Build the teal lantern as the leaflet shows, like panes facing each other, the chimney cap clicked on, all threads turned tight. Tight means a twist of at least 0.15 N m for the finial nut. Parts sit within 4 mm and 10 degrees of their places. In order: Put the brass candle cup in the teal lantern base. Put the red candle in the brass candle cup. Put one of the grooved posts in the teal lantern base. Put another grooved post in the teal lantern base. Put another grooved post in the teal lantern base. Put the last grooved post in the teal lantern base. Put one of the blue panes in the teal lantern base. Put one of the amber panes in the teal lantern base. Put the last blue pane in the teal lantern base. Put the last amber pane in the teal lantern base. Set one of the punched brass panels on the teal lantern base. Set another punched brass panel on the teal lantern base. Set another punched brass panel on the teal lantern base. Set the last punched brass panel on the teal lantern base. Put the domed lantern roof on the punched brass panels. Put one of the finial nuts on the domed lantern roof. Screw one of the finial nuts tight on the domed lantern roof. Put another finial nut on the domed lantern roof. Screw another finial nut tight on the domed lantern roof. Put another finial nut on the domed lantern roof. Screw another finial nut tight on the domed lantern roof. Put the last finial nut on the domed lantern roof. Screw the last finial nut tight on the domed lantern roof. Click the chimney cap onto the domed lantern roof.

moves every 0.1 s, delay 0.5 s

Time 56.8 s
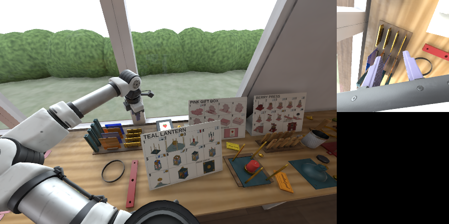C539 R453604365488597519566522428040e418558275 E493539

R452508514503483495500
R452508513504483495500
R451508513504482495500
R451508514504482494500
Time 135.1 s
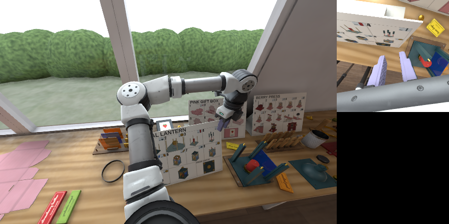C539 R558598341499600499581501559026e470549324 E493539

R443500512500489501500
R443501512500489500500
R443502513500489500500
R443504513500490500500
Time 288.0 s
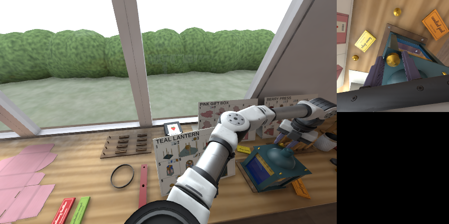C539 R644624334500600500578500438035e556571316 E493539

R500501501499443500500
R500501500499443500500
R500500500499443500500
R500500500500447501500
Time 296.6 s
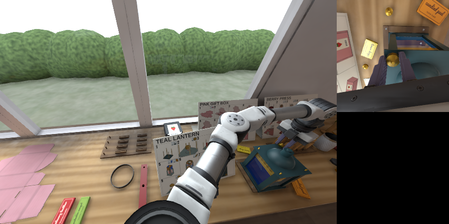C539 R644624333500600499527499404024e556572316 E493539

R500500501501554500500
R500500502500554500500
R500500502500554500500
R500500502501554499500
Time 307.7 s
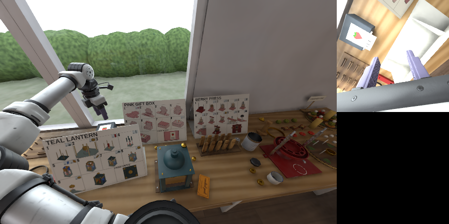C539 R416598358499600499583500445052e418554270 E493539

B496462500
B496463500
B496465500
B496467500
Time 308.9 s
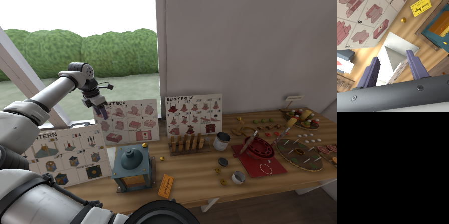C539 R416598358499600499583500445052e418554270 E493539

B498487500
B499490500
B499493500
B500495500
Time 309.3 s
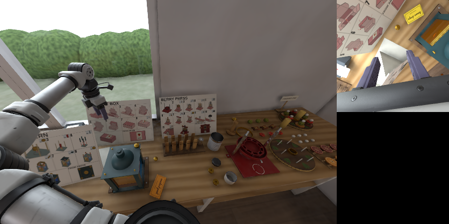C539 R416598358499600499583500445052e418554270 E493539

hold
hold
hold
hold
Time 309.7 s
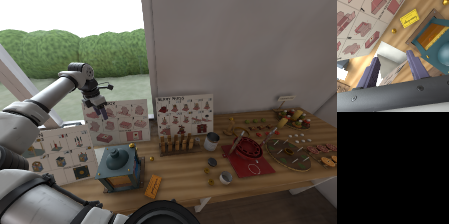C539 R416598358499600499583500445052e418554270 E493539

hold
R499510500
R497523501500499500500
R495537501
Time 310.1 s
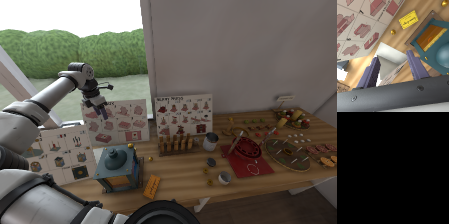C539 R416598358499600499583500445052e418554270 E493539

R495545500500499500500
R497550500
R499552500
R500553500
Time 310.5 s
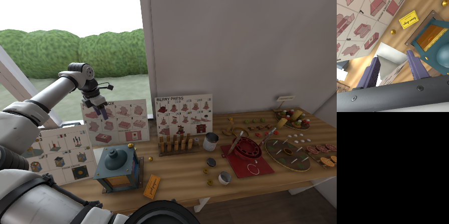C539 R416601358499600499583500445052e417556270 E493539

R500553500
R499551500
R500546501
R500536500
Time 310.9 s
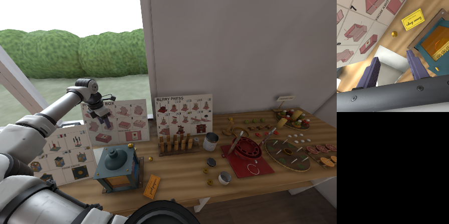C539 R414620359500600499584500446052e415565269 E493539

R500525500
R499513500
hold
R500500500
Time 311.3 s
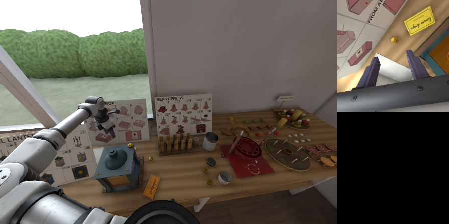C539 R414639358500600499584500446052e414573269 E493539

hold
R500501500500501500488
R501510498500504500500
R502519497500507500500
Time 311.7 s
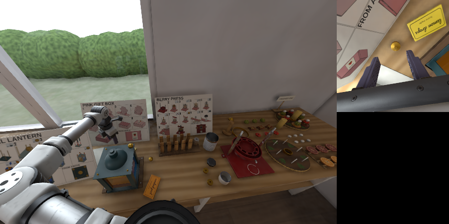C539 R414651359500600499584500446052e414579270 E493539

R503526496500509500500
R503527496500509500500
R502525497500506500500
R501521499
R500518500
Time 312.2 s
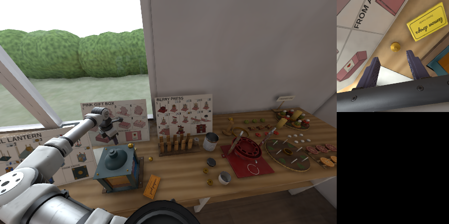C539 R415653358500600499582500443049e413580270 E493539

R500516500
R500509500
hold
R500500500
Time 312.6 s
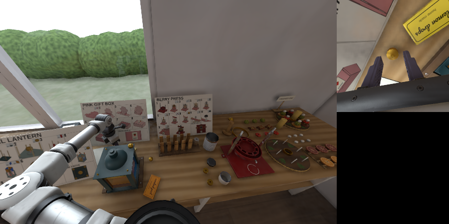C539 R416665357500600499576500434040e413586270 E493539

R500500500500500500460
hold
hold
hold
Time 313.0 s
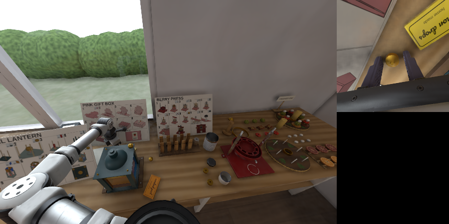C539 R416669357500600499576500434040e414588270 E493539

hold
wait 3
R500488500
R500474500
R500459500
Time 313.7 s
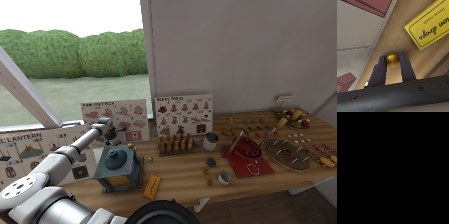C539 R416669357500600499576500434024e414588270 E493539

R501450500
R500444500
R500442500e500475496
R501442500
R501443500
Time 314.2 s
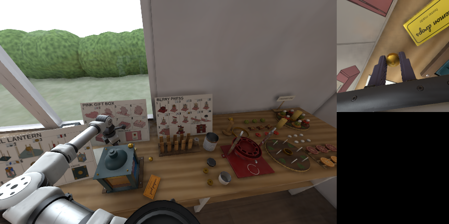C539 R416662357500600499576500435024e413585269 E493539

R501443500
R500443499500499500500
R498449498500493500500
R494456495500484500500
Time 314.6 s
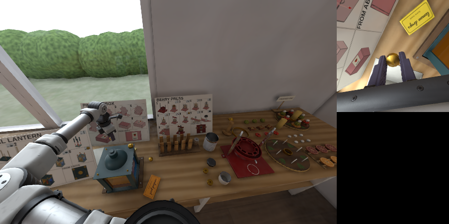C539 R416637357500600500576500434024e413572267 E493539

R488466492500470500500
R483475489500458500500
R481482487501451500500
R481485486501450500500
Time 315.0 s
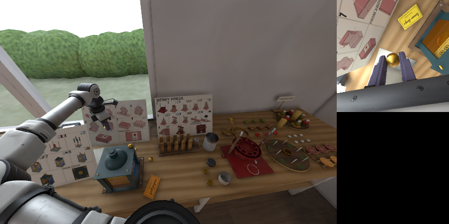C539 R415613356499600500578500437024e415561267 E493539

R479488484501450500500
R476491483500450500500
R473494481500450500500
R472496480500450500500
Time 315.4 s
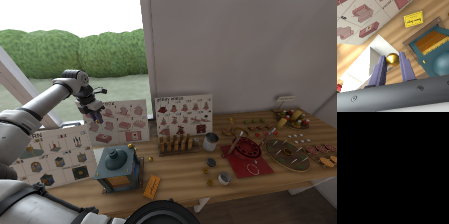C539 R410603353499600499598500478024e416555265 E493539

R472498480501450501500
R472499481501450501500e500499487
R473499481501450500500e498505489
R473500481500450500500e499503490
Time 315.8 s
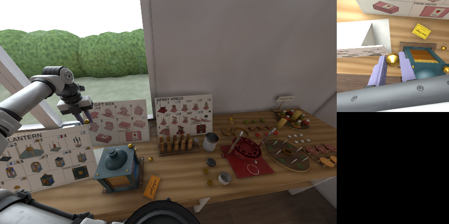C539 R400598345500600499583501556024e417548258 E493539

R474499481500450500500
R474499481501450501500
R473499481501450501500
R473499481501450500500e497505495
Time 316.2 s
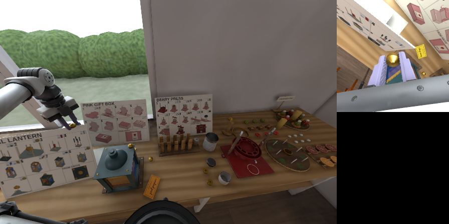C539 R388597337499600499525501597024e417547252 E493539

R473499481501450500500e496508495
R474500481501451500500
R479500485500459501500
R485499489500469500500
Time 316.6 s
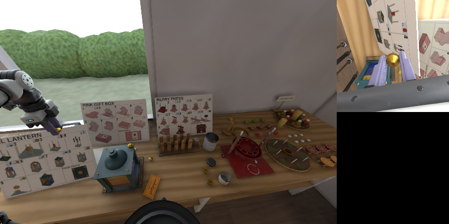C539 R379596330499600499462500593024e417546250 E493539

R491500494500483500500
hold
R500500500
R501499500500500500500
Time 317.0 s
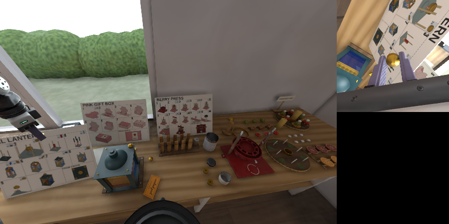C539 R367596322499600499408500540024e416547247 E493539

hold
R500500500
Re497507500
Re495514499
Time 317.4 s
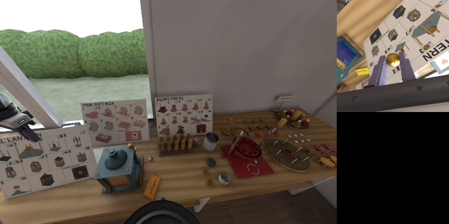C539 R365596320500600499403500526024e417547247 E493539

Re494515500
hold
hold
hold
hold
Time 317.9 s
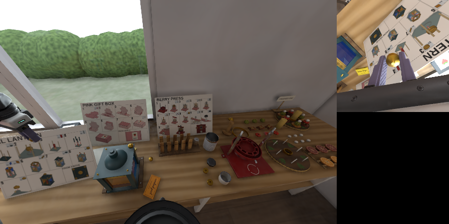C539 R365596320499600499403500526024e415550247 E493539

B500496500
B500490500
B500483500
B500477500
B500471500
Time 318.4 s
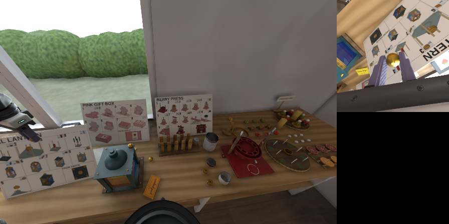C539 R365596320500600499403500526024e415552247 E493539

B500467500
B500463500
B501460500
B501458500
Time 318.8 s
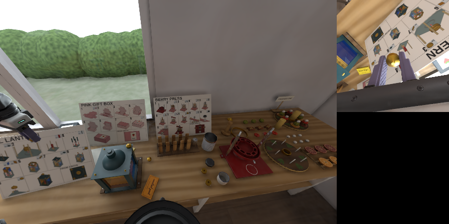C539 R365596320500600499403500526024e416552247 E493539

B500458500
B500457500
B500458500
B500459500
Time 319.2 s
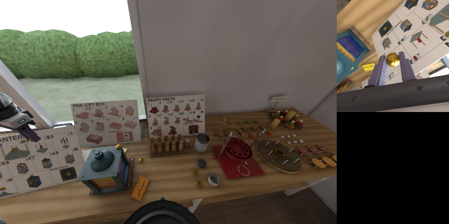C539 R365596320500600499403500526024e417552247 E493539

B500462500
B500466501
B500470501
B500475500
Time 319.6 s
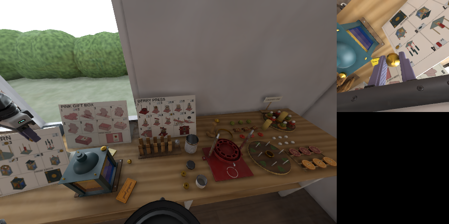C539 R365596320500600499403500526024e417552247 E493539

B501480500
B501486500
B500493500
hold
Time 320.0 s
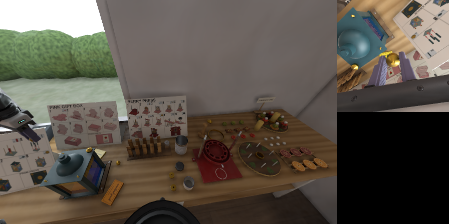C539 R365596320499600499403500526024e414552247 E493539

hold
hold
hold
hold
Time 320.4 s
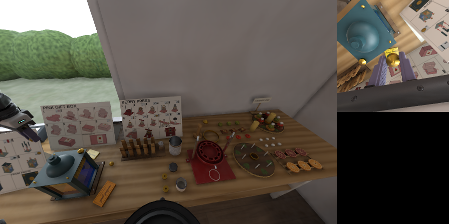C539 R365596320499600499403500526024e415552247 E493539

hold
hold
R500509500
R501518500
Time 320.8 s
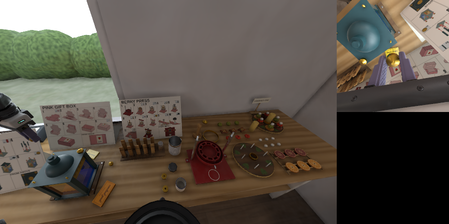C539 R365596320500600499403500526024e415552247 E493539

R501528500
R500532501
R500529501
R500521500
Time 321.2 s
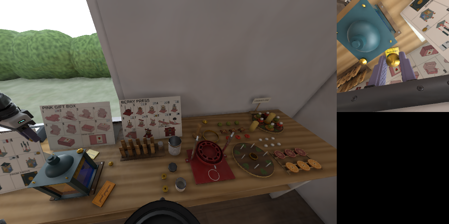C539 R365597320499600499403500526024e415552247 E493539

R500510499
R500503500
hold
hold
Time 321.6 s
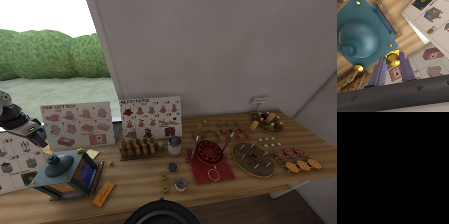C539 R365608320500600499403500526024e413556245 E493539

R501510499
R503520498500500499500
R503525497
R502521498500500499500
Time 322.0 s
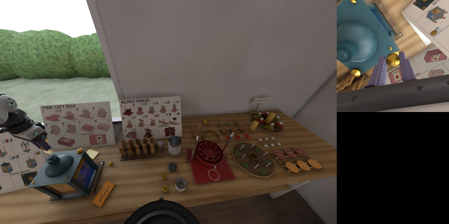C539 R365612320499600499403500526024e413559244 E493539

R501513499
hold
hold
hold
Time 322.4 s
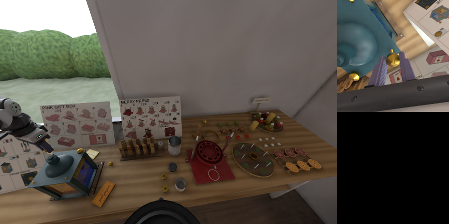C539 R366617320500600499403501526024e412560244 E493539

hold
hold
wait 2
R499502500
R499504500500498500500
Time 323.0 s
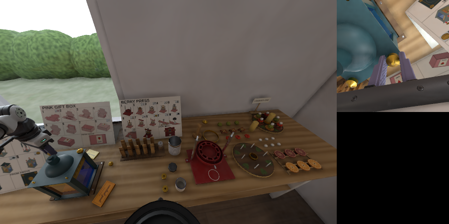C539 R366622319501600499403501526024e412563243 E493539

R500505500500489500500
R500504500500479500500
R500502500500474500500
R500500500500474500500
R500500500500483500500
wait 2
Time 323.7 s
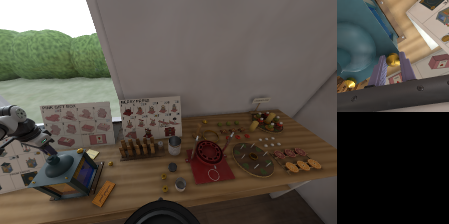C539 R366623319501600499402501520024e412564243 E493539

hold
R500502500
R500504500500504500500
R500503500500523500500
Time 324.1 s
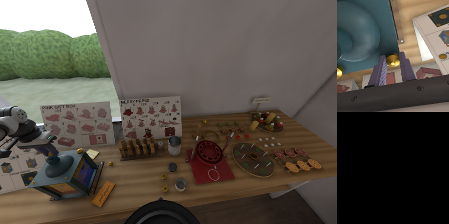C539 R366624319501600499401501486024e412563243 E493539

R499502500500544500500
R499502501500555500500
R499502501500557500500
R499502501500558500500
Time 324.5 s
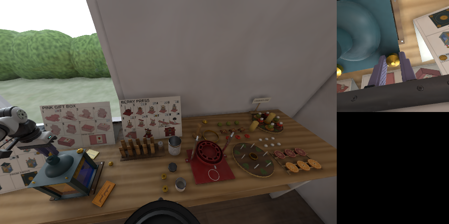C539 R366624319502600499401501487024e412563243 E493539

R499502501500558500500
R499502501500558499500
R499502501500558499500
R499502501500558499500
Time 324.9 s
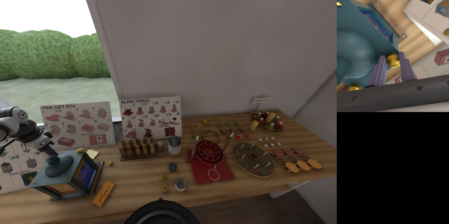C539 R366624319501600499411502546024e411564243 E493539

R499502501500558500500
R499502501500557500500
R499502502500557500500e499508501
R500502502500558500500
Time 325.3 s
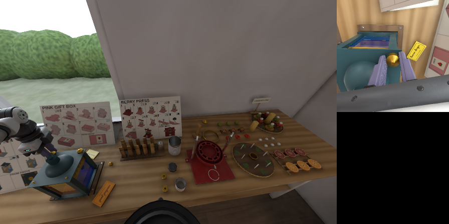C539 R366624320501600499473501596024e411566243 E493539

R500502502500558499500
R500502501500558499500
R500502501500558499500
R500502501501558499500
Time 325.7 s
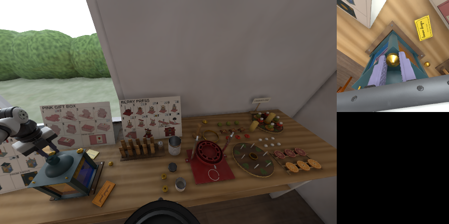C539 R366624320501600499560500580024e411568243 E493539

R500502501501558499500
R500502501500558499500
R500502501500558499500
R500502501500558499500
